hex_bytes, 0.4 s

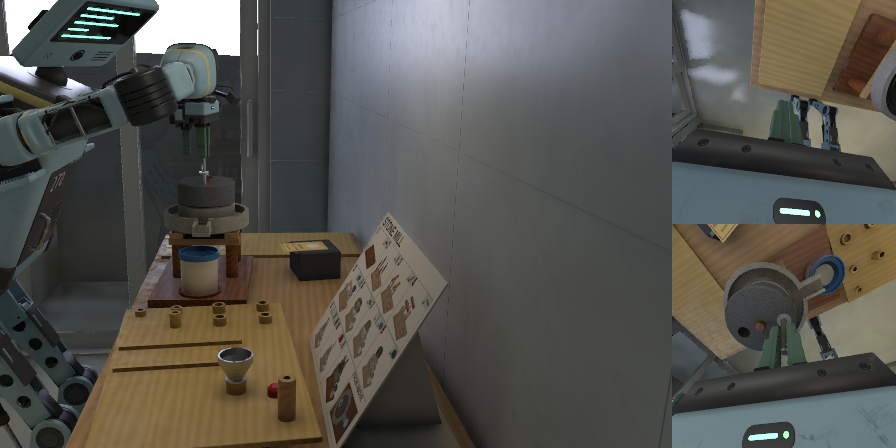R -312 231 1586, 0 100 0, -14 0 -99, 9. L -426 276 1927, 1 100 1, 10 1 -99, 0. Base. Camera 1358, 1 24 97, 100 -3 0

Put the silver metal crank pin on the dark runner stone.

8007FD879800800800FFF800800800800800800FFF800800800
